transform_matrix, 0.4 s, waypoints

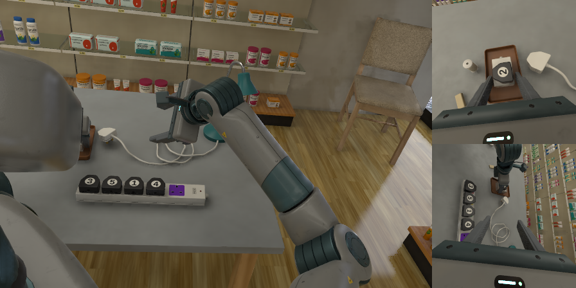R 503 353 229, 9 77 -63, 60 47 65, 76. L 412 652 26, 33 47 -82, 81 -59 -1, 64. Camera 57 -197 691, 63 51 -59, 69 -71 13
right matrix: -0.795 0.600 0.091 0.503 0.440 0.466 0.768 0.353 0.418 0.650 -0.634 0.229; gripper: 0.076
left matrix: 0.490 0.806 0.332 0.412 0.658 -0.592 0.466 0.652 0.572 -0.010 -0.820 0.026; gripper: 0.064

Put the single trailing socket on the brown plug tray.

right matrix: -0.790 0.606 0.087 0.503 0.441 0.465 0.767 0.353 0.425 0.645 -0.635 0.229
left matrix: 0.491 0.805 0.332 0.409 0.658 -0.593 0.464 0.647 0.571 -0.009 -0.821 0.046
